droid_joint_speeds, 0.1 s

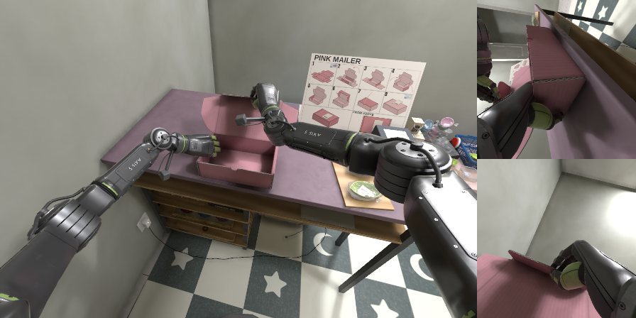R joints 80 13 -101 59 -25 -39 132, 747 -16 1001, 78 30 -55, 59 -7 80, 0, tips 16 43 122, 20 55 124, 0 56 126, -13 56 123, -28 55 109. L joints 50 26 -46 60 -92 46 72, 655 146 826, 71 -7 -70, 10 100 0, 6, tips 16 -40 124, 20 -61 125, 5 -62 124, -12 -63 122, -27 -62 109. Torso joints 393. Base. Head 3 46. Camera 77 4 1368, 71 4 -71, 5 -100 0

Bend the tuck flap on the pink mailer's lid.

[0.23, 0.22, -0.11, 0.68, 0.35, -0.39, -0.24, 1.00, 0.000, 0.000, 0.000, 0.000, 0.000, 0.000, 0.000, 0.000, 0.000, 0.000, 0.000, 0.000, 0.000, 0.000, 0.000, -0.01, -0.01, 0.00, -0.03, 0.01, -0.01, -0.03, 1.00, 0.013, -0.002, -0.005, 0.000, 0.000, 0.000, -0.010, -0.002, -0.006, 0.000, 0.000, 0.000, 0.000, 0.000, 0.000, 0.009, 0.000, 0.000, 0.00, 0.00, 0.00]
